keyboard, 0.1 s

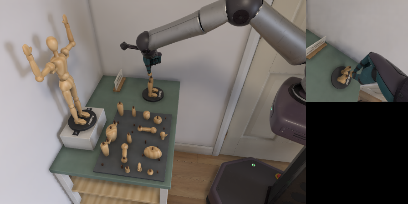R -24 565 861, 1 100 3, 18 -3 98, 0, tips 15 38 125, 16 55 126, 6 44 67, -10 41 60, -21 40 54. Camera 745, -1 67 74, 100 1 0

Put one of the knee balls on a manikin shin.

> d1 f4 w8
